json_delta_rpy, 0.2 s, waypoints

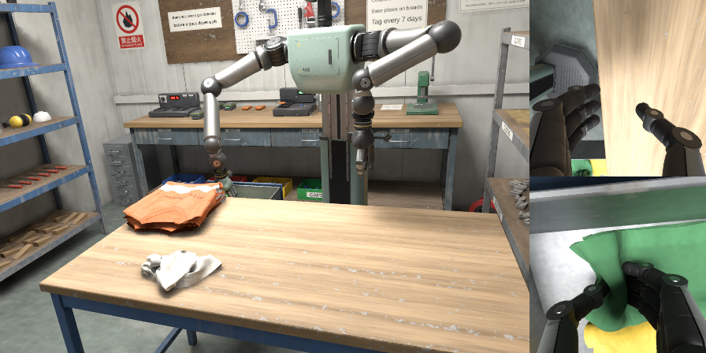R 359 -401 686, -14 -3 -99, -26 97 0, 17, tips 0 -17 144, 23 15 145, 0 18 146, -23 15 145. L 408 309 964, 0 0 -100, 98 18 0, 46, tips 0 33 145, 23 -31 147, 0 -31 147, -23 -31 147. Base. Camera 1727 832 1449, -76 -55 -33, -56 82 -8

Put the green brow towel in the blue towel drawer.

{"right": {"position": {"x": 0.0, "y": -1.5, "z": -4.3}, "rotation": {"roll": -0.1, "pitch": -0.1, "yaw": 0.1}, "grip": 0.01, "thumb": {"thumb_x": 0.0, "thumb_y": 9.3, "thumb_z": -3.3}, "index": {"index_x": 0.0, "index_y": -3.6, "index_z": -1.4}, "middle": {"middle_x": 0.0, "middle_y": -6.3, "middle_z": -1.9}, "ring": {"ring_x": 0.0, "ring_y": -3.3, "ring_z": -0.9}}, "left": {"position": {"x": 0.0, "y": -0.2, "z": 0.1}, "rotation": {"roll": 0.0, "pitch": 0.1, "yaw": 0.0}, "thumb": {"thumb_x": 0.0, "thumb_y": 0.5, "thumb_z": -0.1}, "index": {"index_x": 0.0, "index_y": -0.3, "index_z": 0.0}, "middle": {"middle_x": 0.0, "middle_y": 0.9, "middle_z": 0.0}, "ring": {"ring_x": 0.0, "ring_y": -0.3, "ring_z": 0.0}}, "base": {"forward": -0.1, "left": 0.0, "turn_left": 0.0}}
